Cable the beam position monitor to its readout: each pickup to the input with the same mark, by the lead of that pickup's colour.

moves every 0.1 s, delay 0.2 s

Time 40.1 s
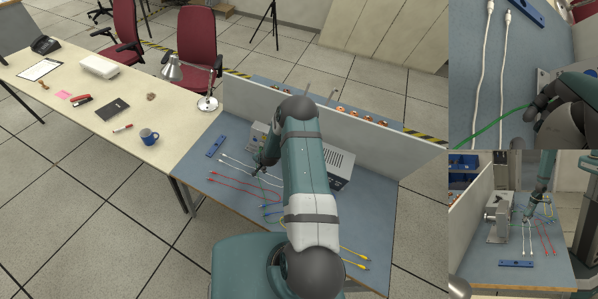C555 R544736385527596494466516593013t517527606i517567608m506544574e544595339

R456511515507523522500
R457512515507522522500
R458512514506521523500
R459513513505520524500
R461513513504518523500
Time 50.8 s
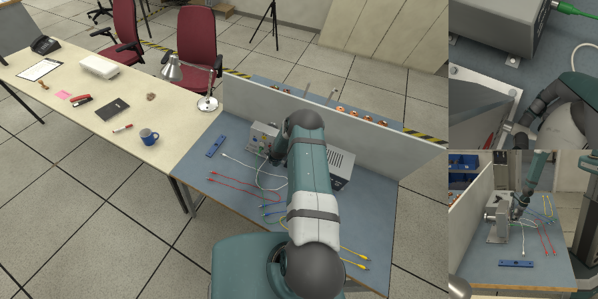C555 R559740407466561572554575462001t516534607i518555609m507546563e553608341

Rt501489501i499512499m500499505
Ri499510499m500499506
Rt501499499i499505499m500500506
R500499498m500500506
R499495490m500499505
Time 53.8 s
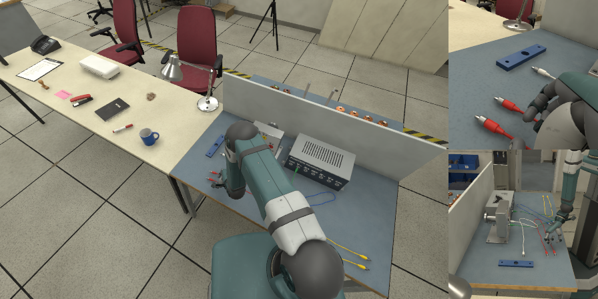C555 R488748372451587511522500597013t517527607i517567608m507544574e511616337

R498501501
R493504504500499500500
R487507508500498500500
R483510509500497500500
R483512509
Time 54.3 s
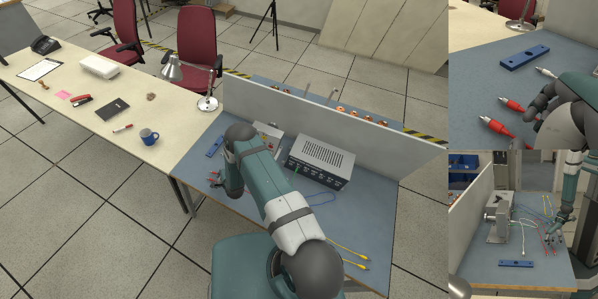C555 R486749373451587511521500598013t517527607i517567608m507544574e510617337

R487514507500498500500
R492513505
R496511503
R498508501
R500504500
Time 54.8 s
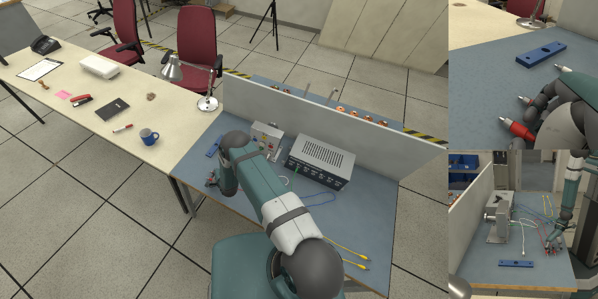C555 R479756377451587509517500599013t517527607i517567608m507544574e506624336

R500503500500500500500
hold
Rt500500501
Rt500504500i500495500
hold
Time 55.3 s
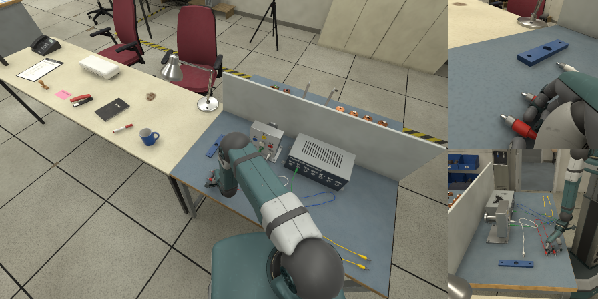C555 R478757377451586509517500599013t517527606i517567607m507544574e506626336

hold
Rt500503501i501496501
R501502499i501496501
Ri501496501
Rt499503500i500495500
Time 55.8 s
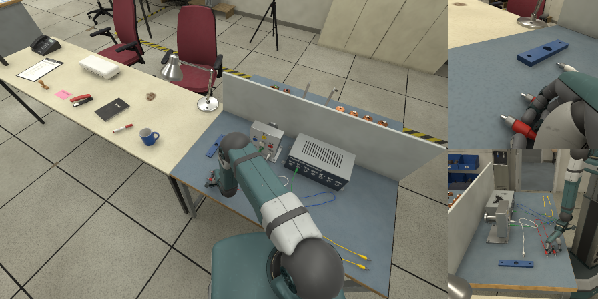C555 R479757377451586509517500599006t518531606i518561608m507544574e506626336

Rt499504500i500495500
Rt499500500i499499500
Rt500503498i501497498m500500499
Rt500507496i501493496m500500497
Rt501509495i502491495
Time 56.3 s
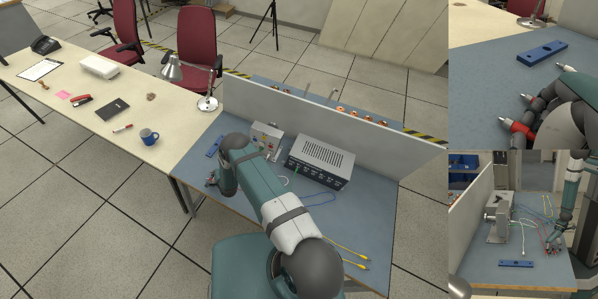C555 R479757377451586509517500599003t518533607i518557608m507544574e506625336

Rt500508496m500500497
Rt501509497i502491496m500500497
Rm500500497
Rm500500497
Rm500500497
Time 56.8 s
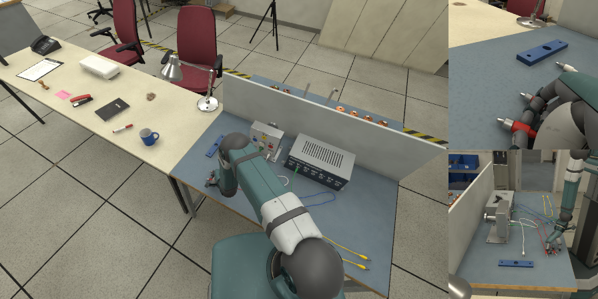C555 R479757377451586509517500598001t518535605i520557607m507544569e506626336

R500500500t501510495i501488493m500500497
R502492500500501500500t502516491i502483489m500500497
R506482499499502501500t502517490i503482488
R515474498497506502500t502515492i503485491m500501498
R525471497495510504500t501511495i502489494m500501498
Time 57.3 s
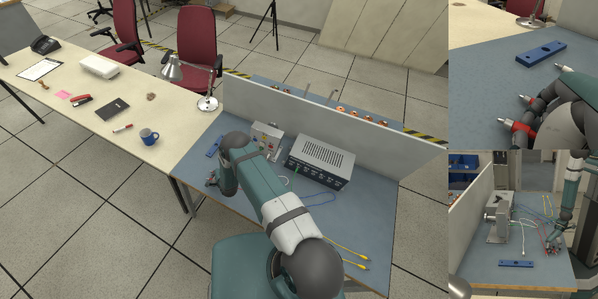C555 R480755377450586509518500598000t518535605i519556607m507544565e507624335

R537472497494515505500t501509496i502490495
R546474496492518506500t501511495i502488494
R550477495491521507500t502513493i503486491
R553481495492522508500t502515492i502484490
R554485494492524508500t503517490i502483488
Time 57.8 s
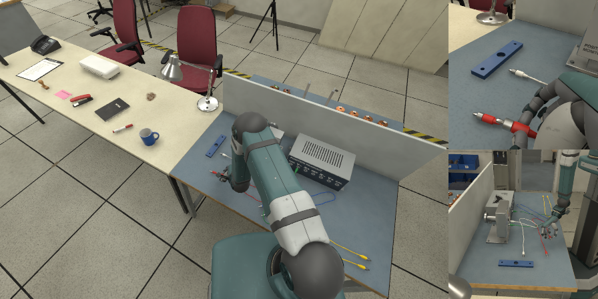C555 R497740375445583513542514590001t518535606i520556608m507545562e516608338

R555487494492524508500t503519489i504482487
R555490495492525508500
R555493495493525508500
R555496494494525508500
R554498494494525508500
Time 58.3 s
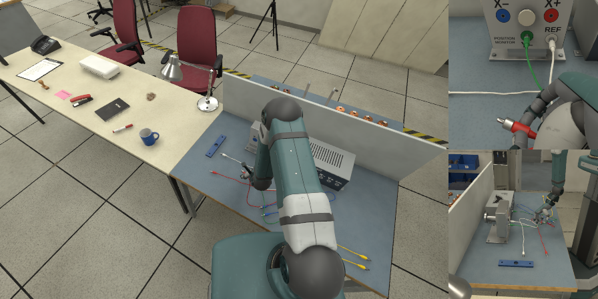C555 R526732372442577527573534560000t518535606i519556608m507545562e535596340

R554502493494525508500
R554504494495525507500
R554507494495525507500
R554509494495525508500
R554511494496525508500
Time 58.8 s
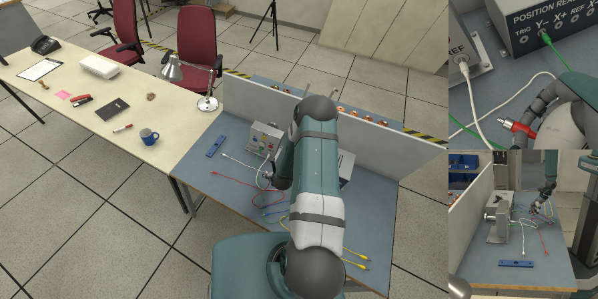C555 R554732370448572546585550517000t518535606i519556608m507545562e554593338

R555513494496525507500
R555514497496525507500
R554514500497523507500
R548513504497519505500
R541511508498515504500
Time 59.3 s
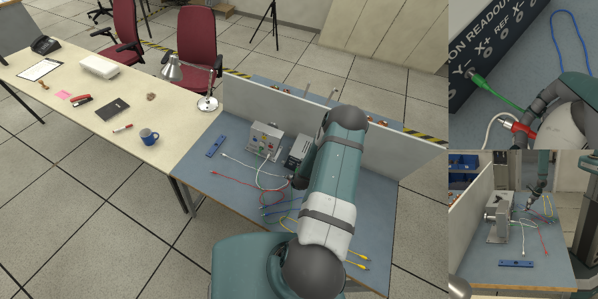C555 R583739369463569562574562474000t518535606i519556608m507545562e573598334

R531508511499510503500
R521506512500505501500
R511503507500502500500t503517491i504483489
Rt503515492i504485490
Rt502511495i502488493m500501499
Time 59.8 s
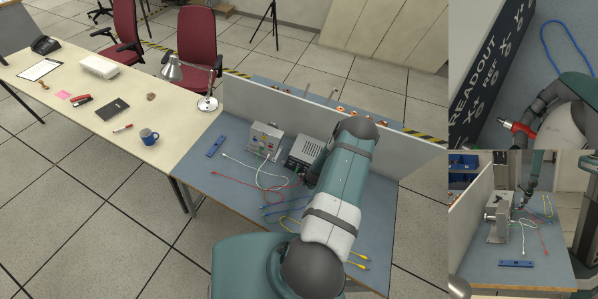C555 R600744374473569567563565458000t518535606i519556608m507545562e582604331

Rt502508497i502491495
R500500500
Rt502509496i499491494m500500501
hold
R501501501
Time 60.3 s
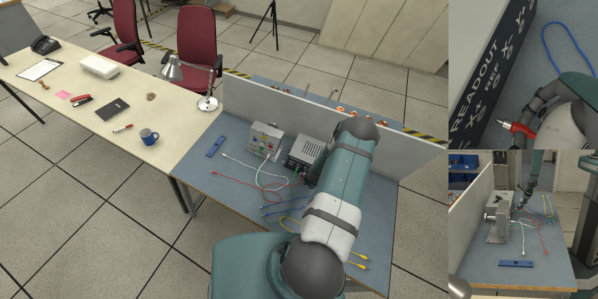C555 R600744375473569567563565458002t518534607i520556608m507546561e583604330

R502504505
R503505507
R503503507
R503501505
R503500505
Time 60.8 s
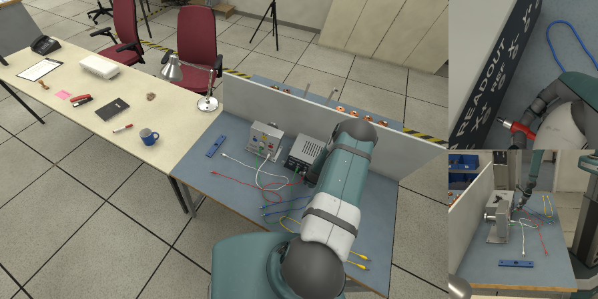C555 R601745377473569567563565458002t519534606i519556608m507546562e583606331

R503500505
R503499504
R502499503
R502498503500500500500t501510495i502490494
Rt502512494i503488492
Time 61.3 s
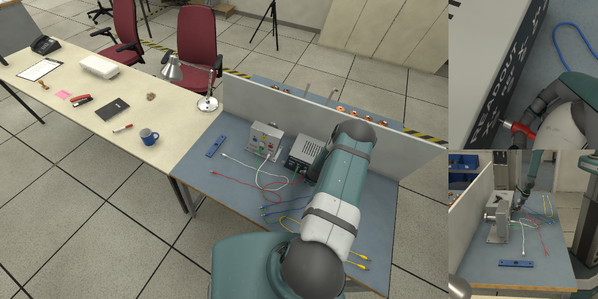C555 R603745379473569567563565458002t518534606i519556608m507546562e583607331

R502498504t502514493i503486491
Rt503516492i504484490
Rt503518491i504483488
Rt503518490i504482487
hold
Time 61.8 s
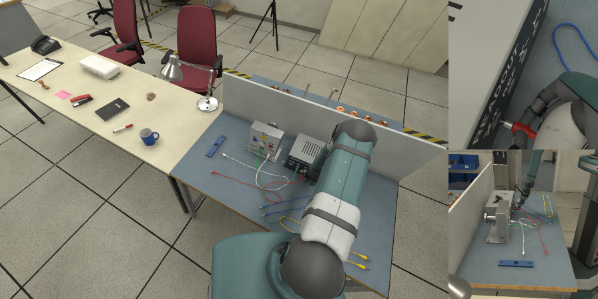C555 R603745379473569567563565458001t518535606i518556608m507546562e583607331

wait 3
R500499501
R499499498
R497499495
R496499494t502516491i504483488
R497500496t502512494i503486491m500500499
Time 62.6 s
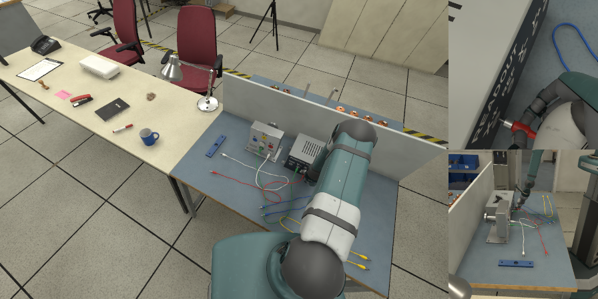C555 R603745379473569567563565458001t519535606i519556608m507546562e583607331

Rt501508497i502490494
hold
hold
R499498499501501500500i502491494m500500501
R498496500
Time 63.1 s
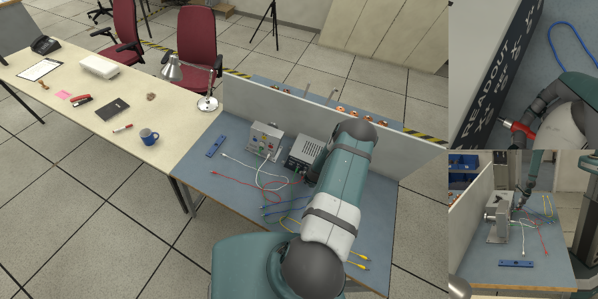C555 R602745377473569567563565458002t519534606i519556608m507546562e583606331

R499497502
R501499503501500500500
R503500504
R503500505500500500500
R503500504
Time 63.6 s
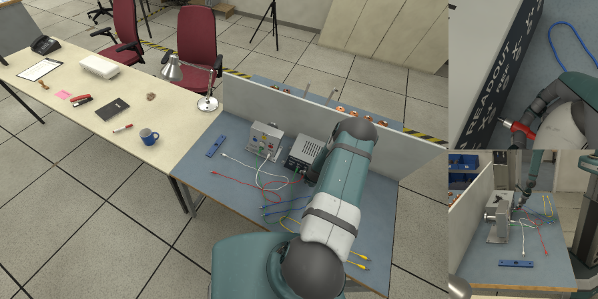C555 R601744378474568568563566458002t519534606i519556608m507546563e582605331

R502501503
R502501502
R502501502t501509496i502490494
R503500502t501511495i502488493
R502500503t502513493i503486491
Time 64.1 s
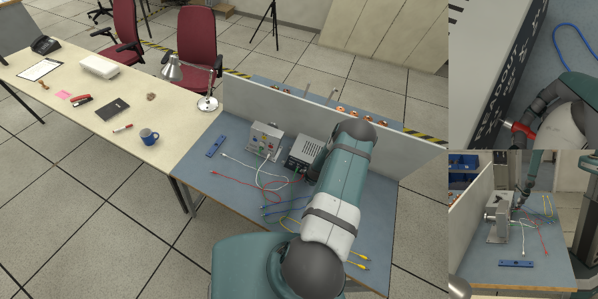C555 R603744379474568568563566458002t518534606i519556608m507546563e583606331

R502500503t503515492i503484489
Rt503517491i502483488
Rt504519490i504482487
hold
R501499503t505522487i505480485m500499500
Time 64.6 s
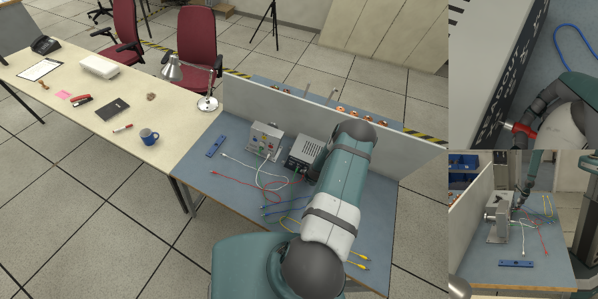C555 R603744380474569568563566458001t517535606i519556607m507546563e583607331

R503499507t505525484i506477482
R505498511t505525483i506477481
R505496513
R505496514t506525484i506476481
R505498514t505525483i506476482
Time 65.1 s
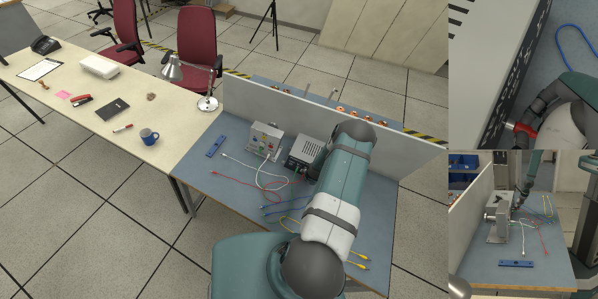C555 R604744381473569568563566458000t516536605i519556607m507545563e583607331

R504500510
R506499508
R507498507
R506497508
R504495509
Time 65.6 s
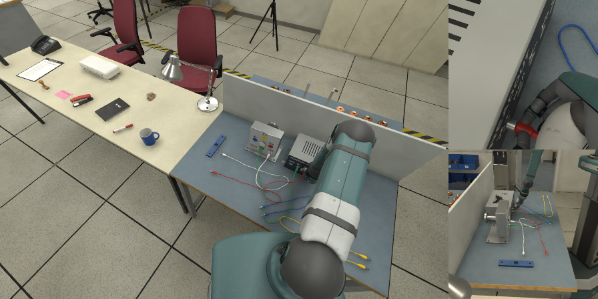C555 R605744382474569568562566458000t515536605i519556608m507545563e583608332

R502496510
R501498510
R502499507
R502499504
hold
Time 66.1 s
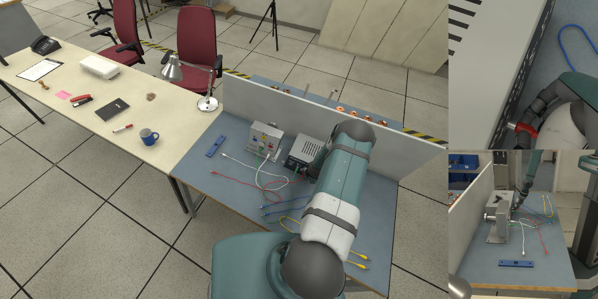C555 R604744383474568568562566458000t515537605i518557608m507545563e582607332

hold
R501499501
R500499498
R500500498
R500500498500500500500
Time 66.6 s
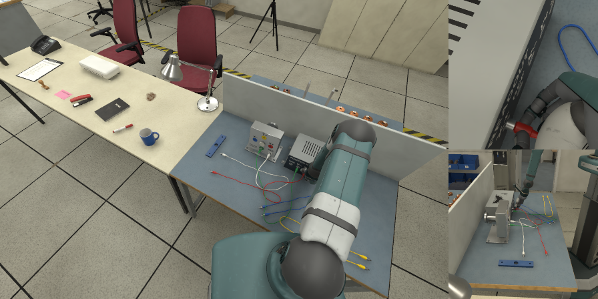C555 R604744381474568568563566458000t516536605i518556608m507545563e583607331

Rt505523483i506477482
hold
Rt503519487i504481486
R500499499t501507496i501492496
R500499500t500499500i500501500
Rt500497500i500503500
Rt500495501i500504499
Rt500490500i499510499m500499505
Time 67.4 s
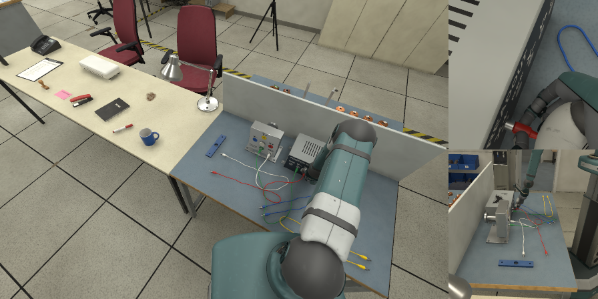C555 R604744381474568568563566458001t516535606i518557609m507545563e583607331

Rt501492500m500499506
Rt501497500i499505500m500500506
Rt501501500m500500506
R500499498i500499500m499500506
R498495490500501500500
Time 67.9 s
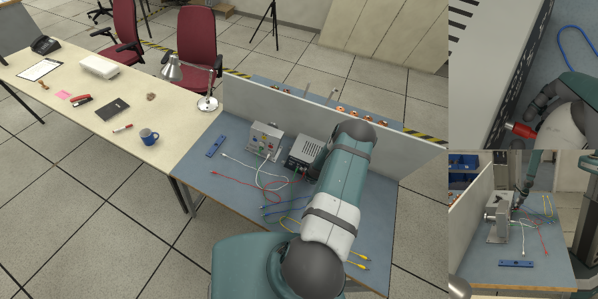C555 R604744381474568568563566458015t517525606i517568608m507544568e583607331

R496489480500502500500m500500502
R492485470500502500500
R486482466500500499500
R471481478501491497500
R456482495502481494500
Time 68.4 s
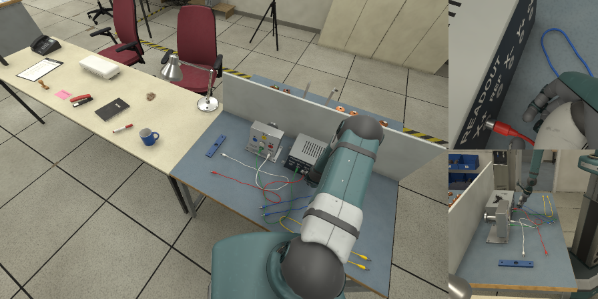C555 R602740373475568569562566457013t517527606i517567608m506544574e583601329

R449485511503474492500
R447488521503471490500
R447491527504470490500
R447493529504471490500
R446498531505471490500
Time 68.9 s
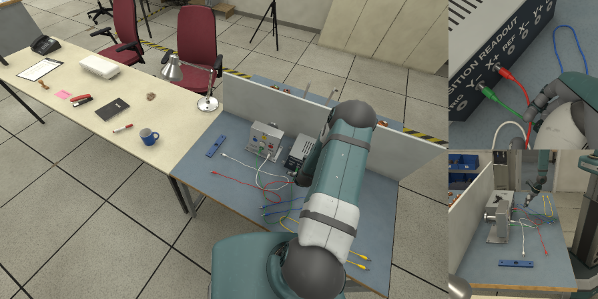C555 R580731371460570560580558485013t517527606i517567608m506544574e572592332

R446502530505471490500
R446507530506472490500
R447510530506473490500
R447513529507474489500
R447514528507475489500
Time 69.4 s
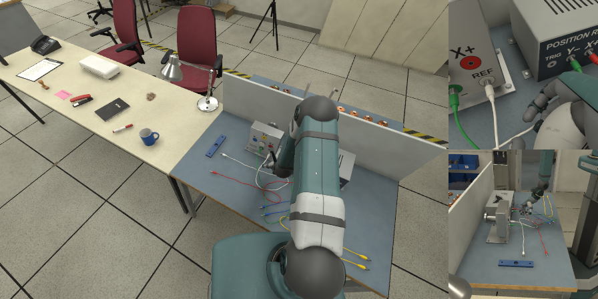C555 R552731386447575540584540536013t517527606i517567608m506544574e553595339

R448516528507476489500
R449518528507477489500
R450519527508478490500
R452519525508480490500
R458517522507482491500
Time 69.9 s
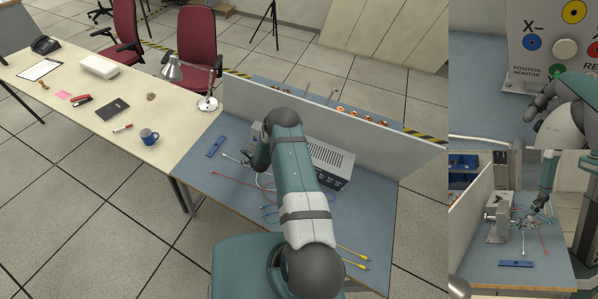C555 R524739401448582524563518576013t517527606i517567608m506544574e536608342

R466515518506486493500
R480509510504492496500
hold
hold
hold
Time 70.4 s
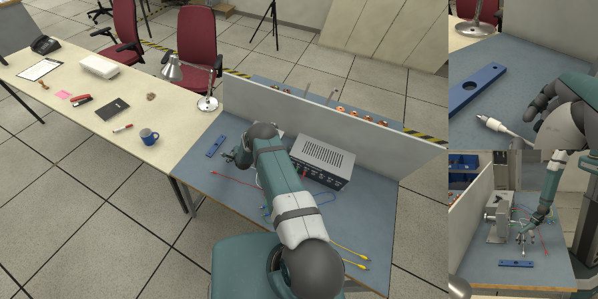C555 R504748411454587519540500592013t517527606i517567608m506544574e526622341

R492506508500499501500
R485512515500498500500
R485516516500498500500
R488517513
R493515507501499500500
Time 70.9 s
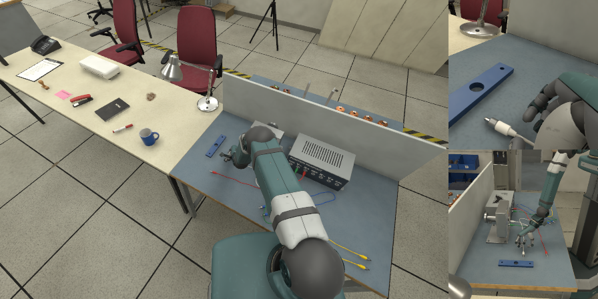C555 R501750414454587519538500593013t517527606i517567608m506544574e524626341

R497512503
hold
R501502500
hold
hold
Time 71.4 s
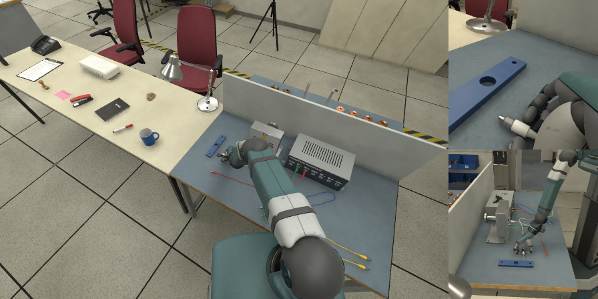C555 R497757418453587519536499593013t518527606i517567608m506544574e523636339

Rt500505500i501495500
hold
hold
Ri500495500
Rt499502501
Rt499498501i500496501
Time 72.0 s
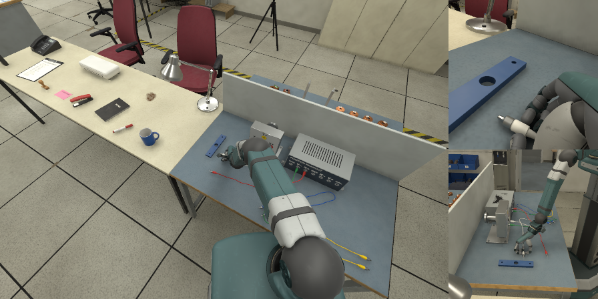C555 R497757418453587519536499593007t518531606i518562607m506544574e523636339

R500502499t499496501i500496501
Rt499499500i499500500
Rt500504499i501498498m500500499
Rt500508497i501495496m500500497
Rt501510496i502492496
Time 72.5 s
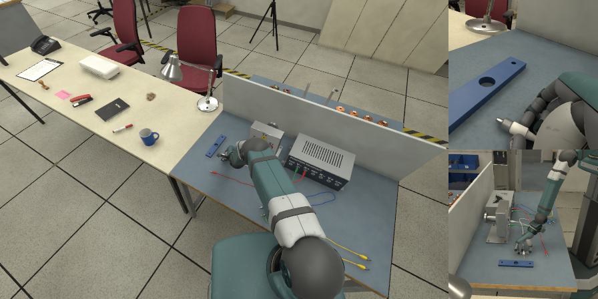C555 R497757418453586519536499593005t518531606i518557608m507544574e523636339

Rm500500497
Rt500508497i501492496m500500497
Ri501491496m500500497
Rt500508497m500500497
Rm500500497
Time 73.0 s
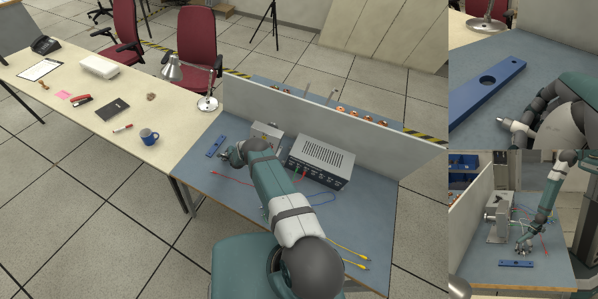C555 R497757418453587519536499593001t518534605i519557607m507544569e523636339

hold
R501497500499501500500t501513493i502487492m500500497
R503488498499501501500t501517490i503483489
R509478496499503502500t502516491i503484490m500501498
R518472491497506503500t501513494i502487492m500501498
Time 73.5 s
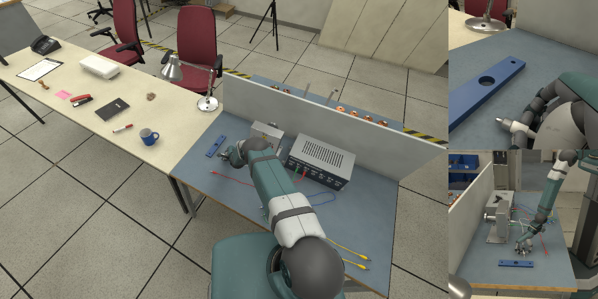C555 R498756418453587518537500593001t518535606i519557607m507544565e523635339

R527471485495510505500t501509496i502490494m500501498
R536472481494513506500t501511495i503488493
R542475478493515507500t501513494i503487492
R546479475493517508500t501515492i503485490
R548482474493519508500t502517491i504483489
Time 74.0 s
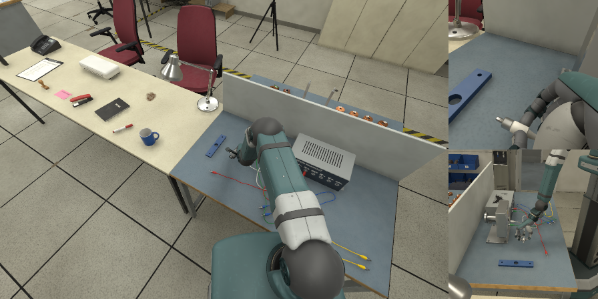C555 R511741411450584521552510585001t518535606i518556608m507545562e528616342

R548485474493519508500t502519489i504482487
R549488474493520508500
R550491473494521508500
R550493473494522508500
R551496473494523508500
